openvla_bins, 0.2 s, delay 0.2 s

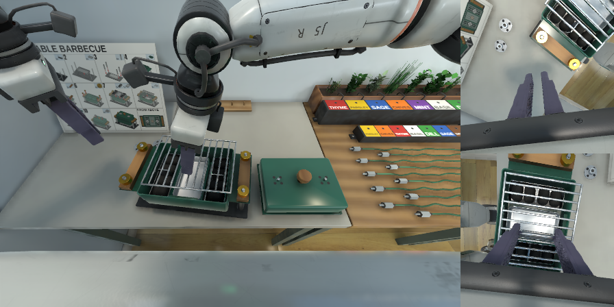R -94 7 393, -25 53 81, 10 -82 57, 64. L -311 -42 371, 0 57 82, 64 63 -44, 16. Base. Head 0 55. Camera 1293, 0 -57 -82

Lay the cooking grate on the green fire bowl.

127 128 128 128 128 128 108 128 128 128 128 128 128 32 128 128 128 128 128
